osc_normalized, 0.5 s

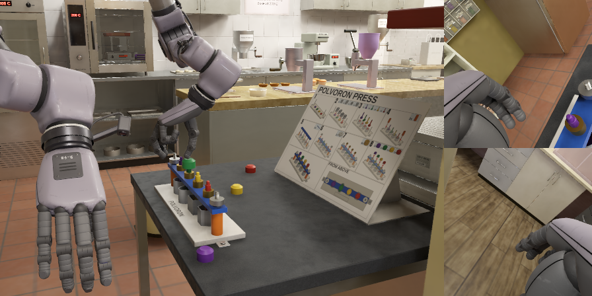R 621 61 124, 0 0 -100, 100 0 0, 96, tips 15 -12 123, 26 105 124, 5 106 125, -16 106 122, -40 102 103. L 206 288 133, -1 -3 -100, 51 86 -4, 40, tips 15 -20 123, 23 -76 126, 5 -76 125, -11 -40 66, -27 -38 59. Base. Camera 1144 37 397, -90 35 -25, 37 93 0

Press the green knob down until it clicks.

[0.000, 0.000, 0.000, 0.000, 0.000, 0.000, -1.00, 0.000, 0.000, 0.000, 0.000, 0.000, 0.000, 0.000, 0.000, 0.000, 0.000, 0.000, 0.000, 0.000, 0.000, 0.000, 0.016, 0.006, 0.071, 0.000, 0.000, 0.000, 0.04, 0.007, 0.015, 0.009, 0.000, 0.000, 0.000, 0.000, 0.000, 0.000, 0.000, 0.000, 0.000, 0.000, 0.000, 0.000, 0.000, 0.000, 0.000]
